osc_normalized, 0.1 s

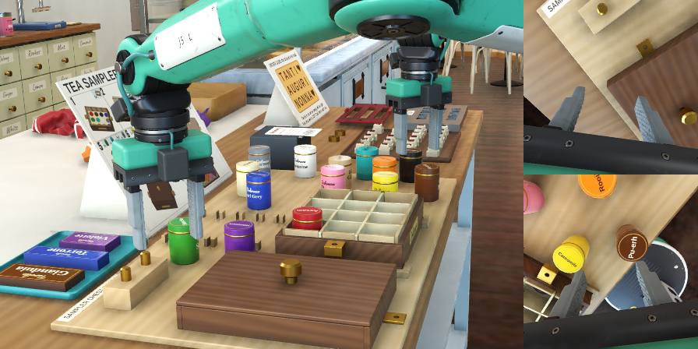R 412 -221 120, 0 0 -100, -71 -71 0, 61. L 641 349 130, 0 -1 -100, -70 -71 1, 63. Base. Camera 231 1196 451, 31 -92 -26, -95 -31 -3

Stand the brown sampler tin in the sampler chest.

[-0.021, -0.052, -0.012, 0.000, 0.000, 0.000, -0.12, -0.001, -0.003, 0.002, 0.000, 0.000, 0.000, -0.14, 0.000, 0.000, 0.000]
